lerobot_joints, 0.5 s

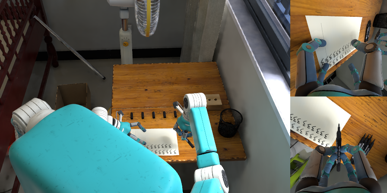R joints 54 0 -31 72 35 -107 113, 483 -5 739, -3 10 -99, 45 -89 -10, 11, tips 0 -12 122, 13 0 121, 0 13 122, -12 0 121. L joints 3 38 -31 128 36 -58 -140, 364 146 699, 45 -56 -70, 86 6 51, 79, tips 0 47 123, 46 0 123, 0 -46 123, -47 0 123. Torso joints 344. Base. Camera -204 -347 1773, 53 43 -73, 62 -78 0
{"right_j1.pos": 54.5, "right_j2.pos": 0.2, "right_j3.pos": -30.5, "right_j4.pos": 72.1, "right_j5.pos": 35.1, "right_j6.pos": -107.3, "right_j7.pos": 112.9, "right_grip.pos": 9, "right_thumb_x.pos": 0.0, "right_thumb_y.pos": -12.2, "right_thumb_z.pos": 121.6, "right_index_x.pos": 12.6, "right_index_y.pos": 0.0, "right_index_z.pos": 121.4, "right_middle_x.pos": 0.0, "right_middle_y.pos": 12.6, "right_middle_z.pos": 121.7, "right_ring_x.pos": -12.5, "right_ring_y.pos": 0.0, "right_ring_z.pos": 121.4, "left_j1.pos": 3.2, "left_j2.pos": 37.9, "left_j3.pos": -30.5, "left_j4.pos": 128.3, "left_j5.pos": 36.1, "left_j6.pos": -57.8, "left_j7.pos": -140.3, "left_grip.pos": 63, "left_thumb_x.pos": 0.0, "left_thumb_y.pos": 46.6, "left_thumb_z.pos": 123.0, "left_index_x.pos": 46.0, "left_index_y.pos": 0.0, "left_index_z.pos": 122.6, "left_middle_x.pos": 0.0, "left_middle_y.pos": -45.7, "left_middle_z.pos": 122.5, "left_ring_x.pos": -46.8, "left_ring_y.pos": 0.0, "left_ring_z.pos": 122.8, "t1.pos": 343.6, "forward.pos": 0.0, "left.pos": 0.0, "turn_left.pos": 0.0}

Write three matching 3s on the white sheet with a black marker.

{"right_j1.pos": 55.8, "right_j2.pos": 1.6, "right_j3.pos": -35.0, "right_j4.pos": 72.4, "right_j5.pos": 45.2, "right_j6.pos": -98.9, "right_j7.pos": 82.8, "right_grip.pos": 0, "right_thumb_x.pos": 0.0, "right_thumb_y.pos": 8.9, "right_thumb_z.pos": 107.6, "right_index_x.pos": -17.8, "right_index_y.pos": 0.0, "right_index_z.pos": 98.6, "right_middle_x.pos": 0.0, "right_middle_y.pos": -18.2, "right_middle_z.pos": 97.5, "right_ring_x.pos": 17.1, "right_ring_y.pos": 0.0, "right_ring_z.pos": 98.7, "left_j1.pos": 3.1, "left_j2.pos": 37.8, "left_j3.pos": -30.8, "left_j4.pos": 127.7, "left_j5.pos": 36.0, "left_j6.pos": -57.4, "left_j7.pos": -140.6, "left_grip.pos": 64, "left_thumb_x.pos": 0.0, "left_thumb_y.pos": 46.8, "left_thumb_z.pos": 122.7, "left_index_x.pos": 47.0, "left_index_y.pos": 0.0, "left_index_z.pos": 122.8, "left_middle_x.pos": 0.0, "left_middle_y.pos": -48.0, "left_middle_z.pos": 123.5, "left_ring_x.pos": -47.0, "left_ring_y.pos": 0.0, "left_ring_z.pos": 122.8, "t1.pos": 343.9, "forward.pos": 0.0, "left.pos": 0.0, "turn_left.pos": 0.0}
